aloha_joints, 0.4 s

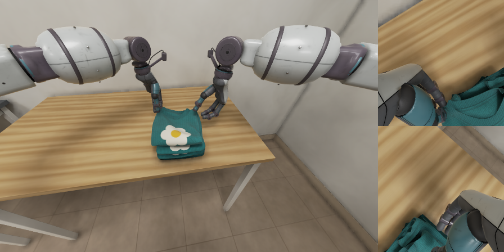R joints 135 52 -95 107 101 -84 139, 713 -150 912, -6 71 -70, 6 -70 -71, 35, tips 22 30 154, 29 85 154, 6 86 154. L joints 133 29 -96 82 101 -85 51, 783 44 897, -62 -6 -79, -79 6 61, 0, tips 22 -54 150, 31 -72 154, 6 -62 150. Torso joints 290. Base. Head -10 42. Camera 257 -14 1246, 73 -13 -67, -17 -98 0
[2.322, 0.505, -1.679, 1.423, 1.755, -1.488, 0.894, 0.00, 0.022, -0.054, 0.150, 0.031, -0.072, 0.154, 0.006, -0.062, 0.150, 2.350, 0.912, -1.657, 1.871, 1.771, -1.467, 2.435, 0.29, 0.022, 0.030, 0.154, 0.029, 0.085, 0.154, 0.006, 0.086, 0.154, 0.290, 0.000, 0.000, 0.000, -0.174, 0.733]

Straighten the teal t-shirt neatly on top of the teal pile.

[2.324, 0.505, -1.679, 1.424, 1.756, -1.489, 0.894, 0.00, 0.026, -0.077, 0.140, 0.029, -0.051, 0.145, 0.006, -0.060, 0.149, 2.391, 0.830, -1.701, 1.861, 1.704, -1.543, 2.569, 0.27, 0.022, 0.032, 0.153, 0.029, 0.084, 0.154, 0.006, 0.085, 0.155, 0.289, 0.000, 0.000, 0.000, -0.174, 0.733]
